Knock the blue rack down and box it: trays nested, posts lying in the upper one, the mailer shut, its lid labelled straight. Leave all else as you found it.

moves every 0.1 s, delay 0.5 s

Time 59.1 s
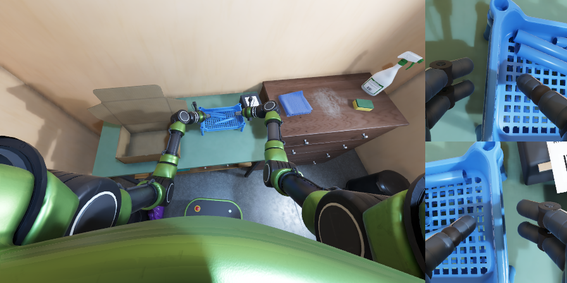C564 R544703399482584551598514512043t500470645i512528646m488533646e560644288 L480703392506584554598485511044t500530645i512471647m488467646e447652274

hold
R501499499 L498499499
R502499499 L497496498
R503501500500500499500 L497486493
R502506501498500498500 L499466482
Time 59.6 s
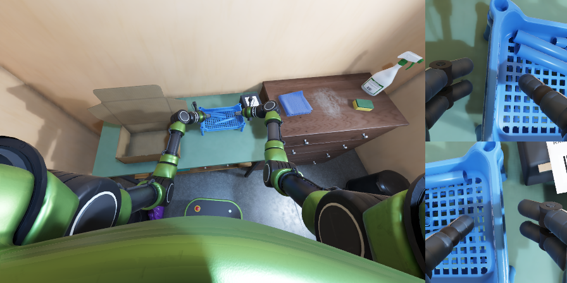C564 R544703399482584551598514512042t500470646i512529646m488530646e560644288 L480703392506584554598485511043t500530645i512471647m488471646e447652274

R501512503496499497500 L503453466
R499517504494499497500 L506453445
R498518504494499497500t500506500i500495500m500496500 L508463429
R496515502 L509471419
R495509500t500508499i500489500m500490500 L509475419501501501500
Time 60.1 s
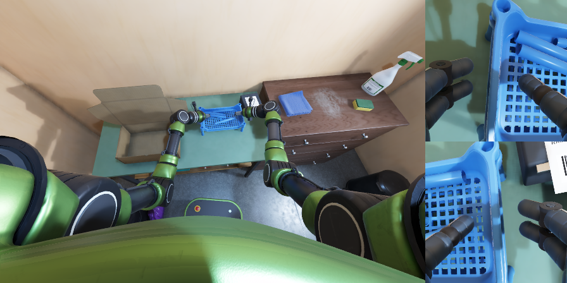C564 R545703399482584551598513512042t500470646i512529646m488529646e560644288 L480701392507584554598485511043t500530645i512471647m488471646e447652274

R496504499499500499500t500506499i500495500m500490500 L506478427502505503500
Rt500505500i500495500m500496500 L501483442503511506500t500501500i500499500m500499500
R499501499t500504500i500495500m500495500 L495488463506519510500
R499501499t500504500m500496500 L490494485508526514500
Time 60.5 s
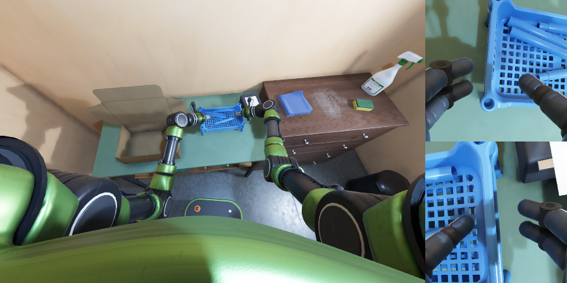C564 R545709401485588546599511512037t500473646i512526646m488528646e560640294 L481687374506584554598485511043t500530645i512471647m488471646e444654255

R499502500t500505500i500495500m500495500 L484499505511533518500
R498502499t500505500i500495500m500495500 L480502518513537521500
R498503499t500505500i500495500m500495500 L478503525514540522500
Rt500505500i500495500m500495500 L477504528514541523500
